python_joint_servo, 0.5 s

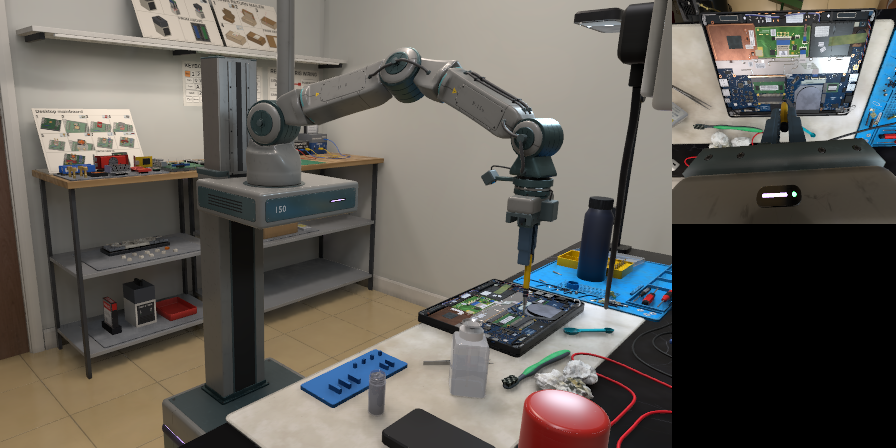R joints -19 67 -33 55 34 64 -14, 743 67 136, 2 0 -100, -8 100 0, 10. Torso joints 559. Base. Camera 1150 -848 409, -69 69 -23, 70 71 2
arm.servo_j([-0.337, 1.176, -0.568, 0.960, 0.585, 1.124, -0.251])
arm.gripper.move(0.010)
torso.move(0.559)
base.move(0.000, 0.000, 0.000)

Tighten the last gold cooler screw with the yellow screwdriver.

arm.servo_j([-0.239, 1.146, -0.345, 0.935, 0.355, 1.092, -1.228])
arm.gripper.move(0.000)
